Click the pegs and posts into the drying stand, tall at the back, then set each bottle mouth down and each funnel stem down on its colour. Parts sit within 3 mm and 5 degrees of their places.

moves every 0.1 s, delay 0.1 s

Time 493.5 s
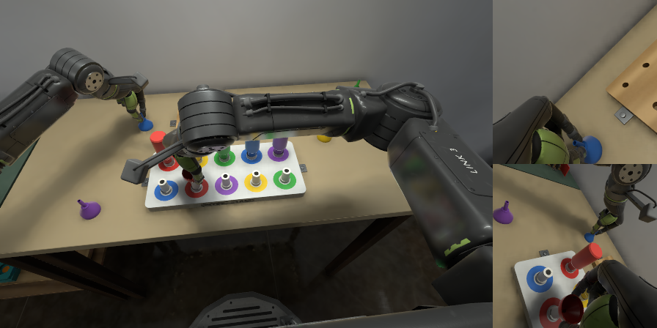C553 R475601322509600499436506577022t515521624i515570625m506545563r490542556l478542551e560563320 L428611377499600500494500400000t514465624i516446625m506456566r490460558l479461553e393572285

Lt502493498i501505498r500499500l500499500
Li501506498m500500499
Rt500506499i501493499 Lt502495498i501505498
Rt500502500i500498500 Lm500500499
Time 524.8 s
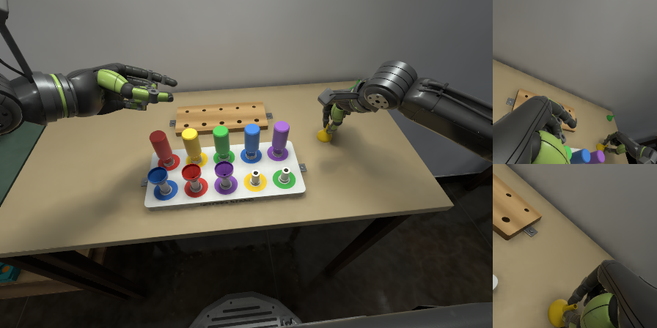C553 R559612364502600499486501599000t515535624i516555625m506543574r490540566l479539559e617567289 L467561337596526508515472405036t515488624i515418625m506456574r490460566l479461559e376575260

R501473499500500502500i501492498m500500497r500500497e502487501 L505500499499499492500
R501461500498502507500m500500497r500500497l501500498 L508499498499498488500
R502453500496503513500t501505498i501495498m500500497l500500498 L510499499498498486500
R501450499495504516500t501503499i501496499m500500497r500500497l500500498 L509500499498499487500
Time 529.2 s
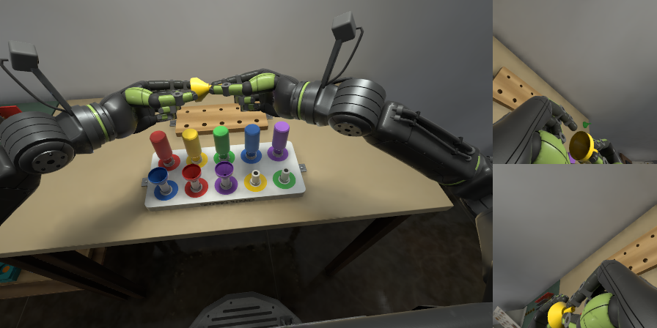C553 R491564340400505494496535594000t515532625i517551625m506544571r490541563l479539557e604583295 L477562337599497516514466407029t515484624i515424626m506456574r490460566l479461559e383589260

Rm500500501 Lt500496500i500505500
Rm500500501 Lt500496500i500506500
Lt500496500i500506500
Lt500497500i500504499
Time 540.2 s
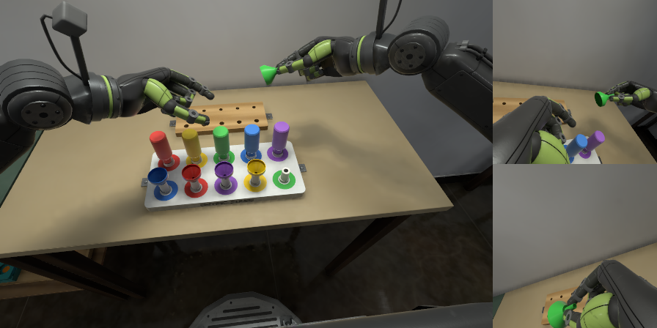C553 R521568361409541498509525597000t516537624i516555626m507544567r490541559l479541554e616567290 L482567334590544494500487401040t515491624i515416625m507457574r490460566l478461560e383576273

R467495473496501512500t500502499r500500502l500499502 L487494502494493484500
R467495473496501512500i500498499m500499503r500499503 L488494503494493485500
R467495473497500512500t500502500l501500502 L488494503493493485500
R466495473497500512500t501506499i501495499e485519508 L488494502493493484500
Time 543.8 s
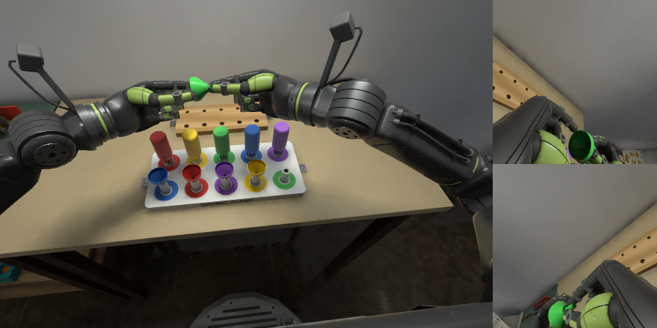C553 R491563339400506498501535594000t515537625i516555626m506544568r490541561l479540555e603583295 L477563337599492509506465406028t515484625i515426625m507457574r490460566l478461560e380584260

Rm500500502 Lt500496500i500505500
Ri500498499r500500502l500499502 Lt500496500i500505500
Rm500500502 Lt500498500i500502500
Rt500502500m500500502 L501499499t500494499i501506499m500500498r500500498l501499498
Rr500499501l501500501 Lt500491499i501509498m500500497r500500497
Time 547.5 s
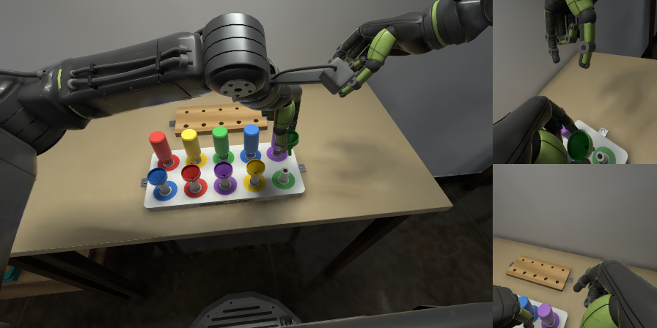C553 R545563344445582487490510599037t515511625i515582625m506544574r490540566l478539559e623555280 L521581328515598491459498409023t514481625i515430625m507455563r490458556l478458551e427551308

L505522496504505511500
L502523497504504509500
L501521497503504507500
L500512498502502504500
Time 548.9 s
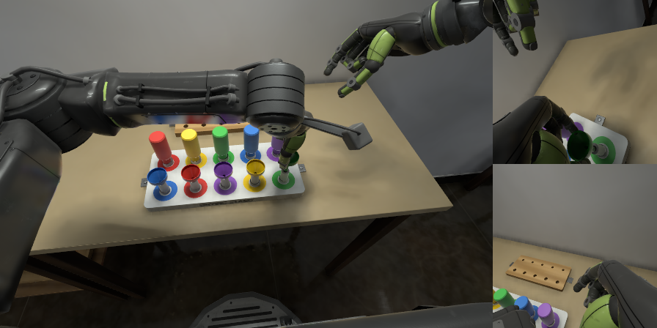C553 R545563344445582487490510599037t515511625i515582625m506544574r490540566l478539559e623555280 L523593327496600498452496412023t515480624i515430625m507455563r490458556l478458551e436551310

L499501499500500499500
L499502500
L499503501500500499500
L499503501
L499504500e499500500
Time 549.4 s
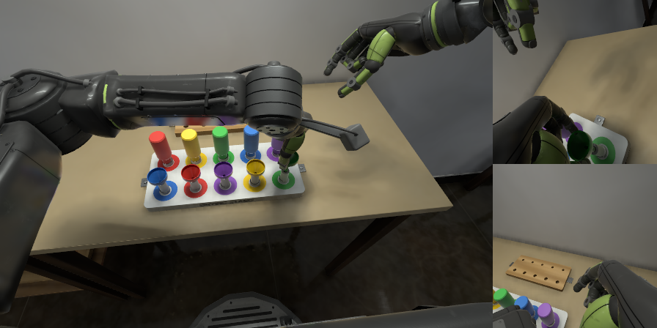C553 R545563344445582487490510599037t515511625i515582625m506544574r490540566l478539559e623555280 L523594327497600498452497412023t515480624i515430625m507455563r490458556l478458551e436552310

L499504499
L499502498
hold
hold
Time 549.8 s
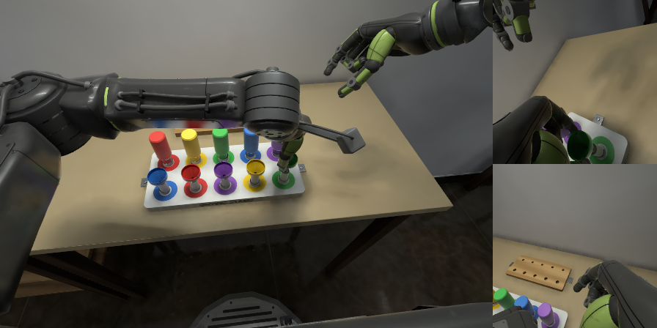C553 R545563344445582487490510599037t515511625i515582625m506544574r490540566l478539559e623555280 L523596327497600498452497412023t515480624i515430625m507455563r490458556l478458551e435552309

hold
L499502499
L499506499
L499508499
L499507499
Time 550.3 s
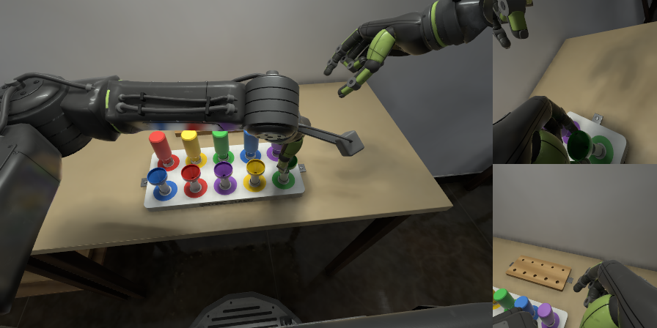C553 R545563344445582487490510599037t515511625i515582625m506544574r490540566l478539559e623555280 L523597327497600498452496412023t515480624i515430625m507455563r490458556l478458551e435553309

L499504499t502490499
L500502499
hold
hold
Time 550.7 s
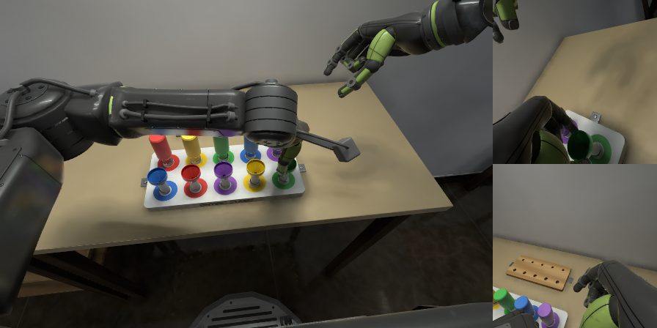C553 R545563344445582487490510599037t515511625i515582625m506544574r490540566l478539559e623555280 L523600327497600498452497412023t516480625i515430625m507455563r490458556l478458551e435555309

L499499499
hold
Lt500493499i501507499
L499499499500501500500t500498500i500503500
Lt500501500i500499500
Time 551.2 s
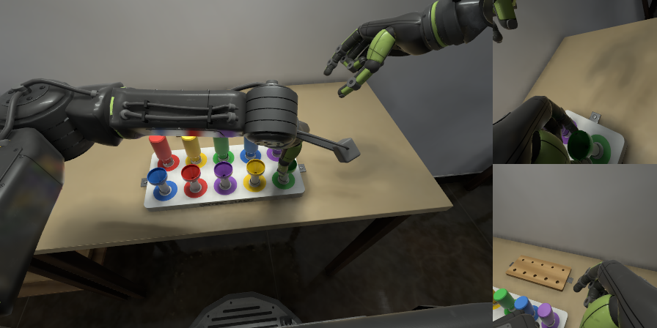C553 R545563344445582487490510599037t515511625i515582625m506544574r490540566l478539559e623555280 L523600327497600498452497413023t516480625i515430626m507455563r490458556l478458551e435555309

L499499499500501500500t500503500i500497500
L499497499t500505500i500495500
L499485499t500514499i501484499m500501505r500500503l500501504
L498470499t499509500i500487500m500501506r500501504l500501503
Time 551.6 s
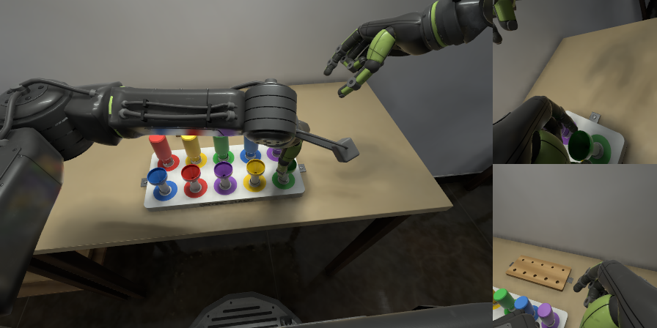C553 R545563344445582487490510599037t515511625i515582625m506544574r490540566l478539559e623555280 L523599327497600498451496413029t516484625i515426626m507455563r490458556l478458551e435555309

L493459498m500500506r500502507l501502506
L484456497i500498500m500500506r500501504l500501503e488473497
L468467497m499500505r500500504l500500503
L453481497i500501500m499501504r500500502l500500502
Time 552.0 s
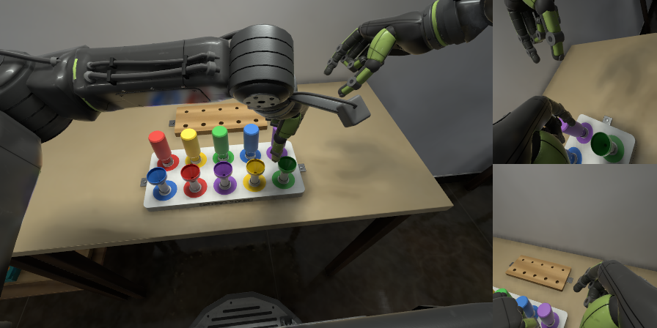C553 R544562344445582487490510599037t515511625i515582625m506544574r490540566l478539559e623555281 L518582327497600498450497413042t515492625i515414626m507456571r490459562l478460557e432545309

L446488497r500500502
L445490496m500500501r500500502
L447491496r500500502l501500501
L447491496
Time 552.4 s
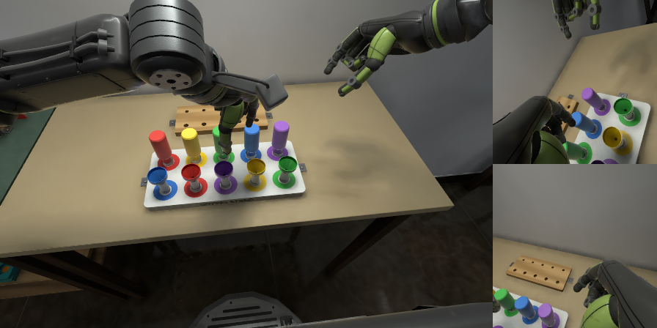C553 R545562344445582487490510599037t515511625i515582625m506544574r490540566l478539559e624555281 L495576326497600498451497413042t515492625i515415626m506456574r490459565l478461558e412544302

L446490496r500501501e454500468
L445490496500499500500
L445490497
L446491497
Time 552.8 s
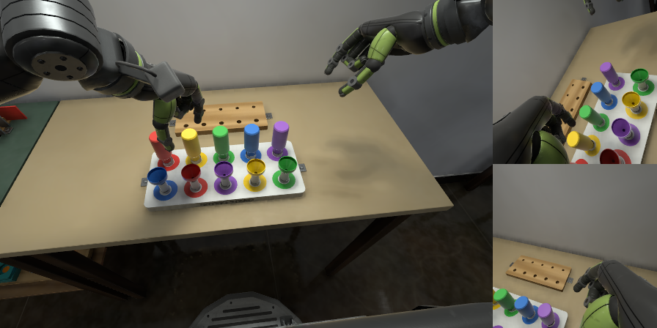C553 R545562344445582487490510599037t515511625i515582625m506544574r490540566l478539559e624555280 L471573325497600498451497413042t515492625i515415626m506456574r490460566l479460559e391545288

L447490497
L449490496
L456492497
L466494498
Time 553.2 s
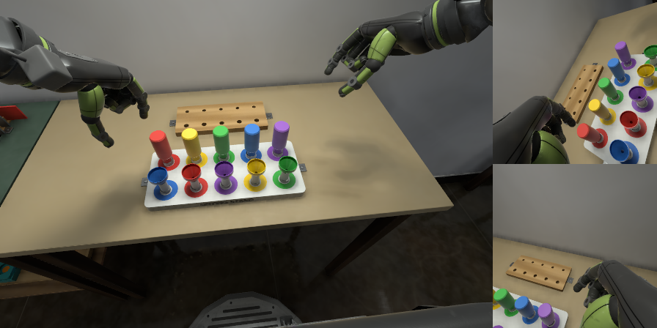C553 R545562344445582487490510599037t515511625i515582625m506544574r490540566l478539559e624555281 L448569324497600498451497413042t515492625i515415626m506456574r490460566l479460559e377547270

L481496498
L494498499
hold
hold
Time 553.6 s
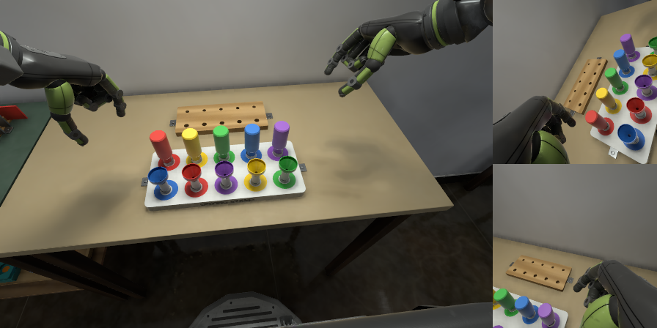C553 R545563344445582487490510599037t515511625i515582625m506544574r490540566l478539559e624555281 L441568324497600498451497413042t515492625i515415626m506456574r490460566l479460559e373548263

hold
hold
hold
hold
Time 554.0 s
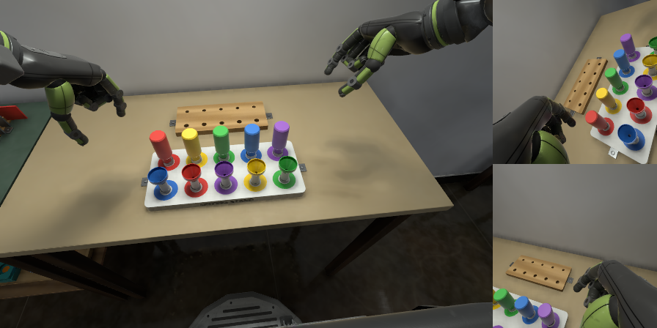C553 R545562344445582487490510599037t515511625i515582625m506544574r490540566l478539559e624555281 L441568324497600498451497413042t515492625i515415626m506456574r490460566l479460559e373548263

hold
hold
hold
hold
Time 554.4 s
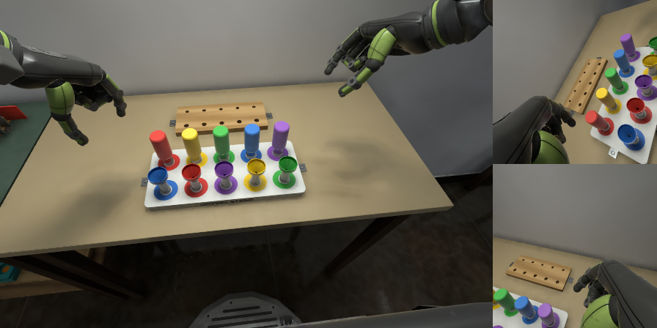C553 R545562344445582487490510599037t515511625i515582625m506544574r490540566l478539559e624555281 L441568324497600498451497413042t515492625i515415626m506456574r490460566l479460559e373548263

done
